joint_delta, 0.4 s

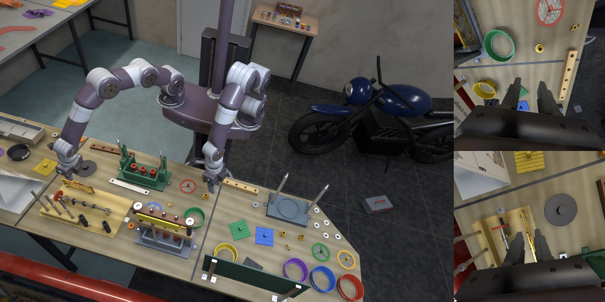R joints 27 55 13 73 -24 36 -93, 489 -470 112, -3 -25 -97, -100 10 0, 24. L joints -15 16 35 108 -20 24 109, 380 133 171, 4 13 -99, -97 26 0, 35. Torso joints 718. Base. Camera 976 208 1132, -64 -6 -77, -25 96 13

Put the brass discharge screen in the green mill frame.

R498503505503484474461500 B500500500
